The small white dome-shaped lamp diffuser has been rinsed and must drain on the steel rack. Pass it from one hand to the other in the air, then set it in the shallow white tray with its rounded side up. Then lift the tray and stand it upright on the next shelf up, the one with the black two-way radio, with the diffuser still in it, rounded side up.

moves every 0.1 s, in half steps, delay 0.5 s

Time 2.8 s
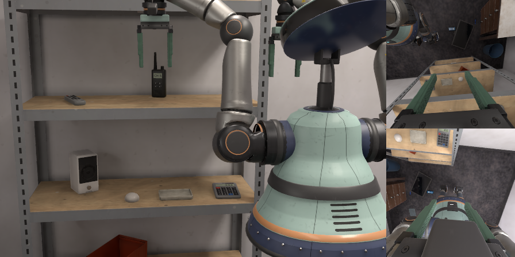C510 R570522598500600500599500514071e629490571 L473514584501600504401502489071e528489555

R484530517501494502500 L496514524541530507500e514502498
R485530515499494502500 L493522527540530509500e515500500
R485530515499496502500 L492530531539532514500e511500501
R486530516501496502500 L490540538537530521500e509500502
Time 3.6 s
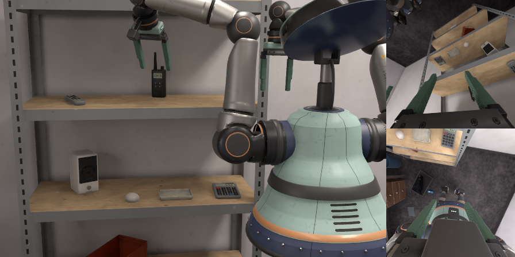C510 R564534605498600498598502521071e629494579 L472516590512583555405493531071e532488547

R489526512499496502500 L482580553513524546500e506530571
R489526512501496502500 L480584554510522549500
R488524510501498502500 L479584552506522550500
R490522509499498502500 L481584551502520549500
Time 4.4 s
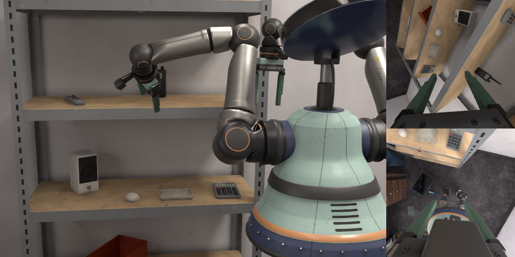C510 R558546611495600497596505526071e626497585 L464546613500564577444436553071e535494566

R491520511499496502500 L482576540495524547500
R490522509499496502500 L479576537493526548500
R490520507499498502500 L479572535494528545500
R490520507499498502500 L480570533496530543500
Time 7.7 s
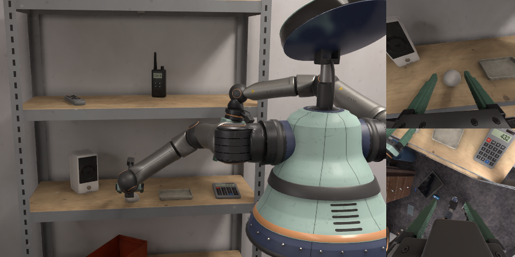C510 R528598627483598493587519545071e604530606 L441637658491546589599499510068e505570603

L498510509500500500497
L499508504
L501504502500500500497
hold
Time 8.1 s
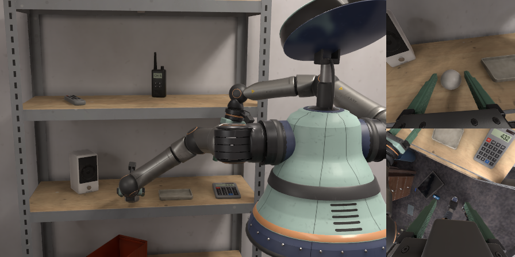C510 R528598627483598493587519545071e604530606 L441643663491545589599500510068e504574602

L500500500500500500497
L500500500
L500500500500500500497
hold
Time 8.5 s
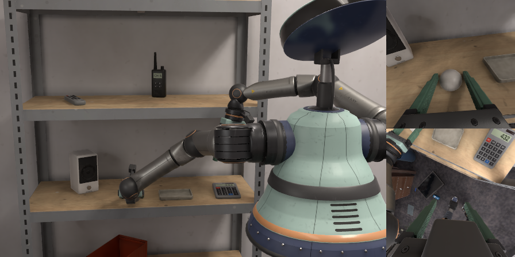C510 R528598627483598493587519545071e604530606 L441645665491545589599500510060e503576601

R500500500500500500497 L500496500500500500497
L500486500
L502474499498502501497
L508462498496502499500
L516454498494504500500e520454513
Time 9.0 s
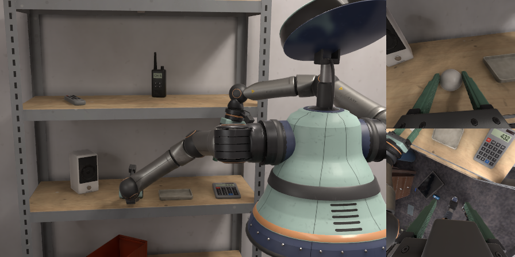C510 R528598627483598493587519545071e604530606 L441645665491545589599500510055e503577601

R500502500 L532458495487508499500
L545464491483514499500
L561464487479520500500
R500500500500498500500 L567464481477524498500
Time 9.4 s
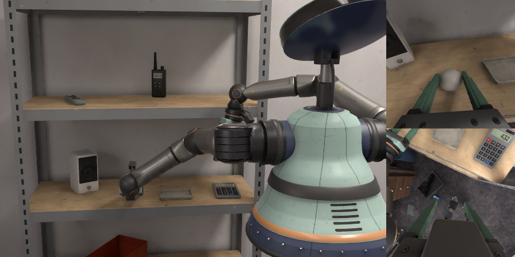C510 R528598627483598493587519545068e604530606 L441642665492546588600500509055e504574602

L570462476480528497500
L567462473486532496500
L563462472491534492500
L560462468495534491500
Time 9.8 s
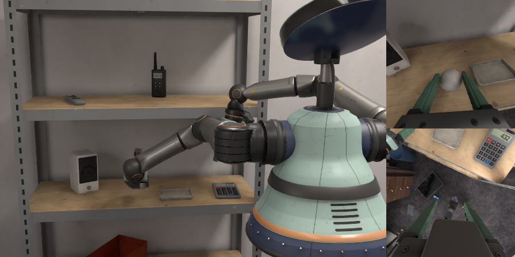C510 R528598627483598493587519545068e604530606 L449632663499555583600500501055e510565605

L557466465495536491500
R502502499 L555468466497536490500
L553470466497534488500e493482498
R500500500 L552472464495534489500e493470496
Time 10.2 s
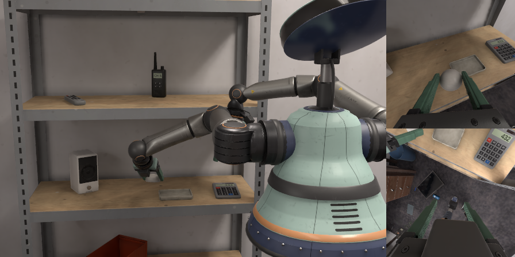C510 R528598627483598492587519546068e604531606 L464624658517565574598497480055e519557606

L556472461495536491500e490456493
L559474460497536490500e495452491
L567478458498536492500e506454490
L575484456499534496500e518450489
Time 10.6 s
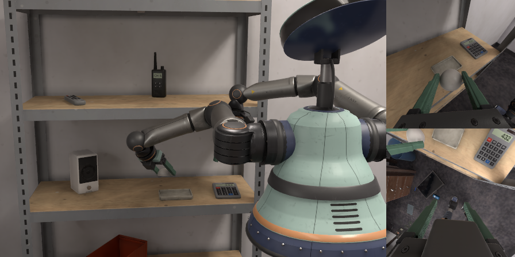C510 R528599627483598492587519546068e604531606 L477616650540565564589490455055e520553606

R500500500498498501500 L587488454502534501500e531444485
L594494457507532504500e543446484
L597502460512526505500e551452481
L593508467514520506500e558466484
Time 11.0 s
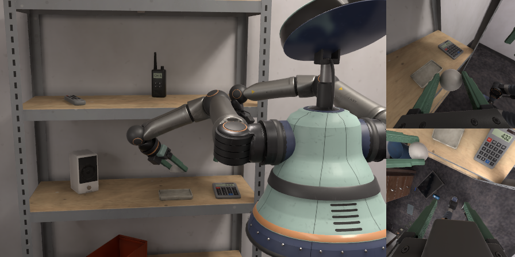C510 R528598627483598492587519546068e604531606 L489610642559563549573483434055e519545605

L580512475515514508500e554476485
L565512481514510506500e535474484
L545508489511506503500e520482488
L527504494507504502500e515492494
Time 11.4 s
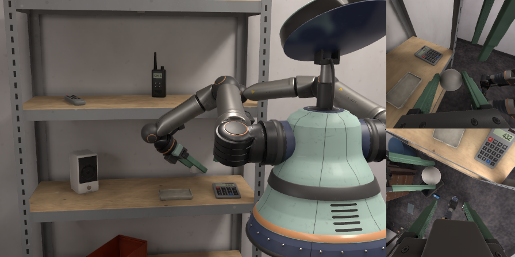C510 R528599627483598491586519546068e604531606 L509608632569563537556487418055e525533601

L513502496e510498497
hold
hold
hold
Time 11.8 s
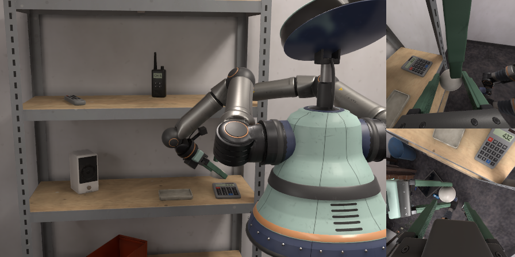C510 R528599627483598491586519547068e604531606 L525610627569562537548499412055e536526598

hold
R499510498501500502497
R496524495e502512508
R495536495e499526511
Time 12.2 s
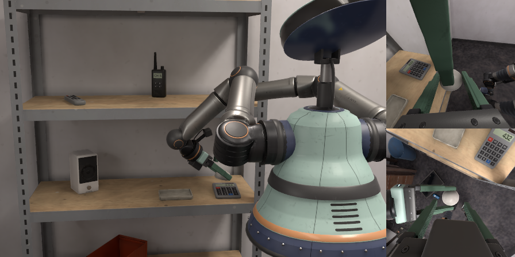C510 R528599627483598491586519546068e604531606 L528611627569562538547501412055e538525597

R492544494e494530510
R492542494
R493534496500500500497
R495526497
R498518499500500500497
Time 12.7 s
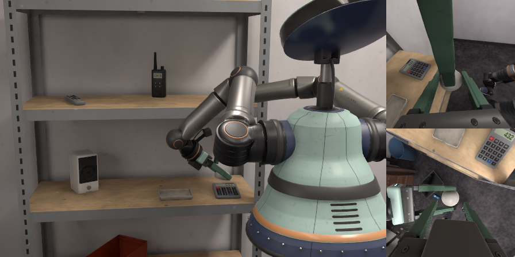C510 R528601626482598492586520547065e604532607 L528611627569562538547501412055e538525597

R498510501e502514506
R500504500500500500497e502514508
R500500500
R500500500500500500497
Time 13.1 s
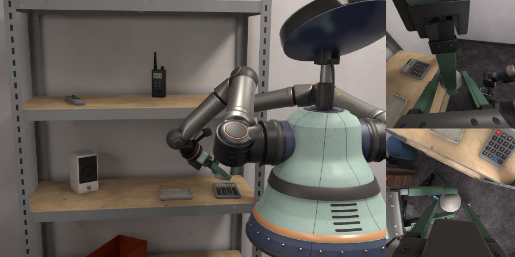C510 R526610625482598491586520547062e603538608 L528611627569562538547501412055e538525597

hold
R500500500500500500497
L500500500500500500516
hold
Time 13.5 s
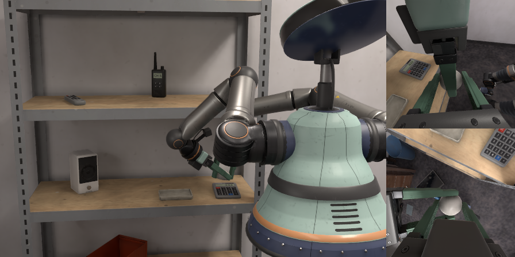C510 R525613625482598491586520547057e603540609 L528611627569562538547501412055e538525597

hold
hold
hold
L493492496
L481484491
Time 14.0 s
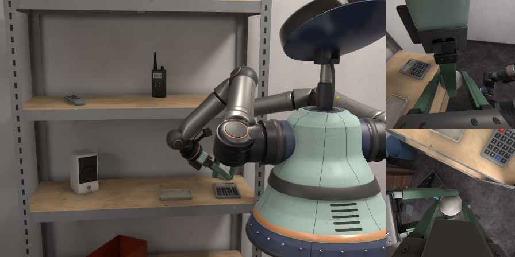C510 R525613625482598491586520547056e603541609 L528611627569562538547501412056e538525597

L468476484500498500500
L457472481498494501500
L449478481494488500500
L442488487492482500500
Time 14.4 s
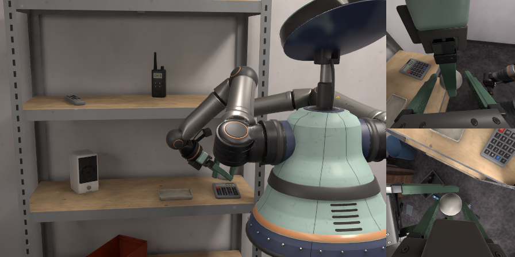C510 R526613625482598491586520547056e603541609 L528611627569562538547501412071e538525597

L437500497490476501500
L434508508488470503460
L434512523488466503460
L436514537493464504461
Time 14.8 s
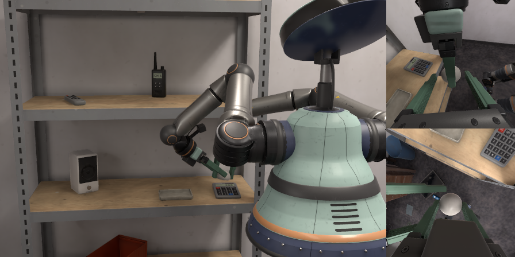C510 R526613625482598491586520547056e603541609 L521606624568562539549501413071e535522596

L438518547495464505500
L441518554497464505500
L444518560501462504500
L447520563503462503500e491512507
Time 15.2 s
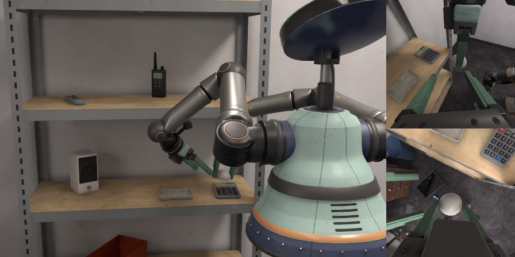C510 R525613625482598491586520547056e603541609 L507605623560566545564495423067e528522596

L449520562503462503500
L450520560505464503500
L454520557509464502500
L455522554510464499500
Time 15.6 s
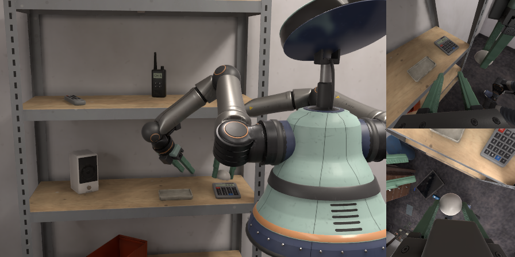C510 R526613625482598491586520547056e603541609 L493609632544570556582494443031e525525598

L459526553510464499500
L459530553511464501500e496526509
L463534554513468502500e504538513
L466540549511470503500e514558519
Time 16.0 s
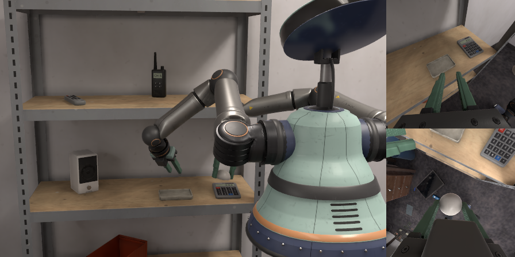C510 R526613625482598491586520547056e603540609 L482613646526569568595496468028e523528600

L473548545509476502500e511564518
L482552538507484502500e499558513
L488544524e490542507
L494530514502496501500
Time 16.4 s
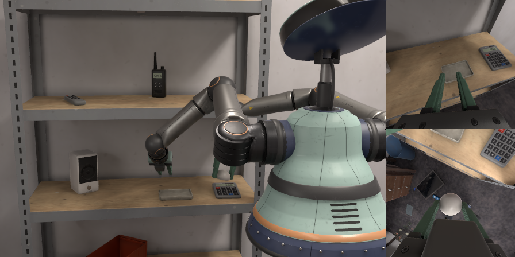C510 R526613625482598491586520547056e603541609 L472619658506563578600497495028e522534602

L498514507
hold
hold
hold
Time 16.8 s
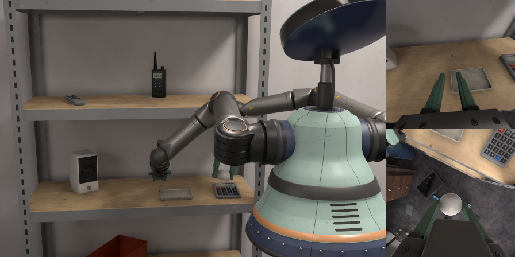C510 R526613625482598491586520547056e603541609 L466629668491557581599498512028e523547605

L501508504
L502516508
L501526510e503532503
L501532512e511542503
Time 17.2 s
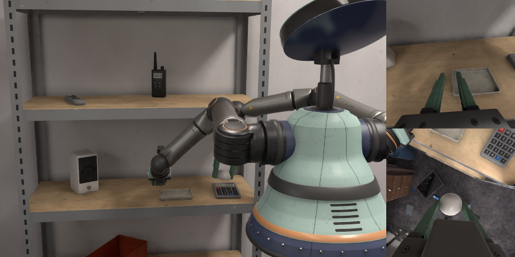C510 R526613625482598491586520547056e603541609 L466633670489556582599498514028e522550606

L501532512
L499526511
L498520507
L501514504500500500472
L501508502
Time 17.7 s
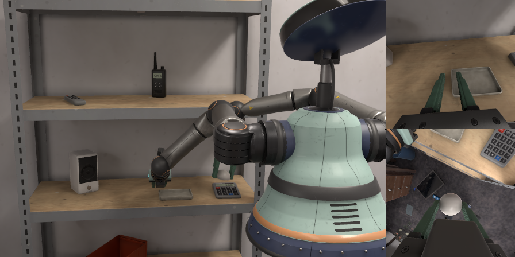C510 R526613625482598491586520547056e603541609 L466637671490556582599498514028e522554606

L501504502
hold
L500500500
hold
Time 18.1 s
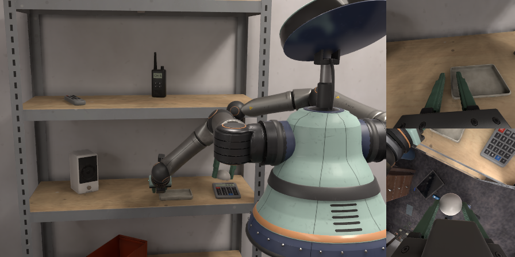C510 R525613625482598491586520547056e603541609 L466643674490556582599498514028e522561606

hold
hold
hold
R506504500501496498500 L500488500
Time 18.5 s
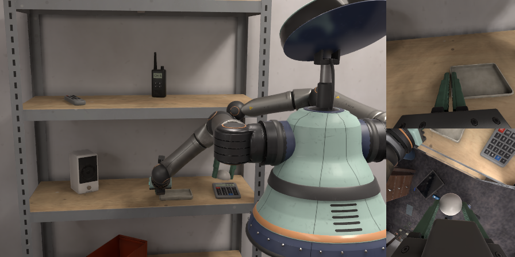C510 R525613625482598491586520547056e603541609 L466644674490556582599498514003e522562606

R513510502501492498500 L500476500
R522518504503488497500 L506464498500504500500
R528522504503484495500 L512460499500510500500
R528522504503484495500 L520464496500516500500e496470499
R524520506503484495500 L527474494500524500500e491478498
R522518504503486495500 L536482494500530500500
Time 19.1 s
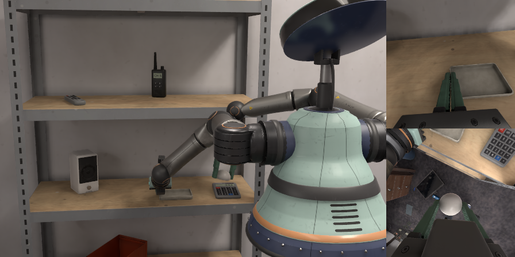C510 R526613625483598492586519548056e603541609 L466643674490556582599498514002e522561606

R520516503503488495500 L540486493500534500500
R518514503503490497500 L543488490499536498500
R518514503503490497500 L544492487499536498500
R516514504501490498500 L546494485500536500500
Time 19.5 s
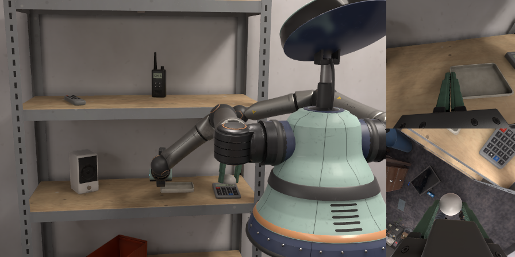C510 R531617626487599492581516557056e606542611 L469635674495557582600498507002e523555606

R515514502501490498500 L548496484502536499500
R515512502503490497500e511512509 L549496484502536499500
R516512504503490497500 L549498482499536498500
R516512504501492498500 L553500481499536498500
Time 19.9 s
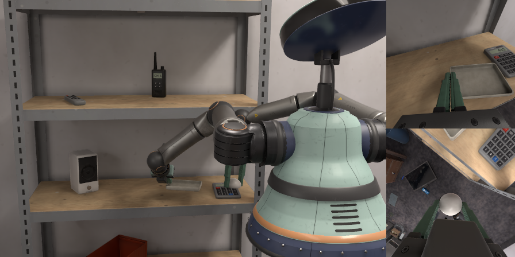C510 R536621627490599493575512565056e607542612 L477632672516557581598498482002e522554606

R516512504501492498500 L552502479500536500500
R513512502501490498500 L554502478500536500500
R513512502503490497500 L554504478500536500500
R515512502503492497500 L556506478500536500500
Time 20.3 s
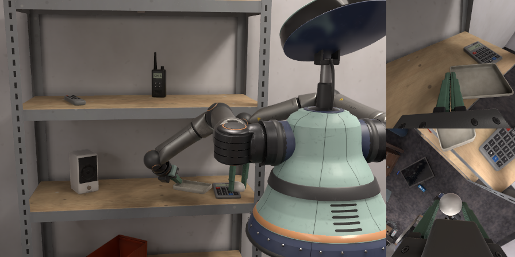C510 R539624627493600494570509571056e609544614 L487630668537556574590499456002e521555606

R513510502501492498500 L556508478500536500500
R513510502502492499500 L556508478500536500500
R513510502502492499500 L560510477499538498500
R511510503501492498500 L564514478499536498500
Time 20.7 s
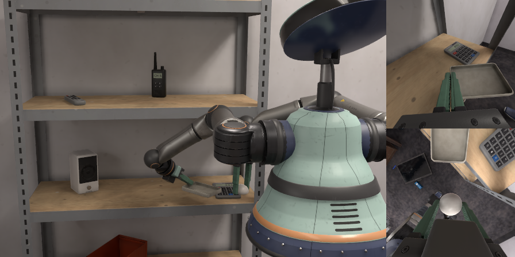C510 R543627628495600495565507576056e611545615 L499631664556556561575498433002e521557606

R511510503503494497500 L568516476500536500500
R511510501504494499500 L576518476498536501500
R511508501502492499500 L583518476498536501500
R511508503501492498500 L590522479500534500500
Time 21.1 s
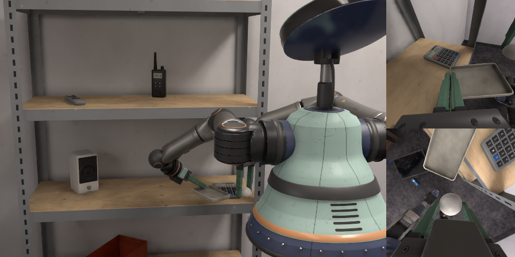C510 R546629629497600497560504580056e613546616 L512632659570556544554499416002e524560606

R511508503501494498500 L593524478500532500500
R509508502 L584520482500528500500
R506506500500496500500 L569516487500522500500
L547512491500514500500
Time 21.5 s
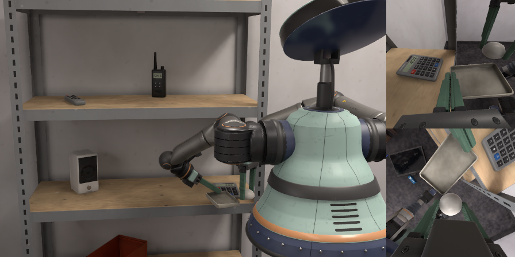C510 R548631629499600499556502583056e614546616 L527636654580556522528498404002e529564606

R502502501502498499500 L529508494500508500500
L513504496
hold
hold
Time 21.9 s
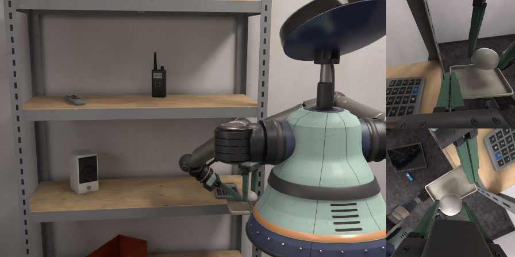C510 R550633630500600499552501585056e615546617 L547641649583556502504498400002e539567605

hold
hold
R498508501
R499518502
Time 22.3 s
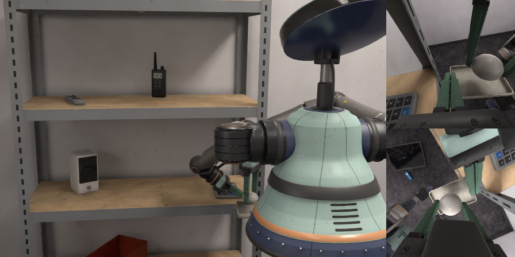C510 R551634630500600500551500586056e615546617 L554643647582556496496498400002e542568604

R501528504
R501534504
R500534500e499534504
R500528500e504532505 Le496492501
R501522502
R500516500500500500512
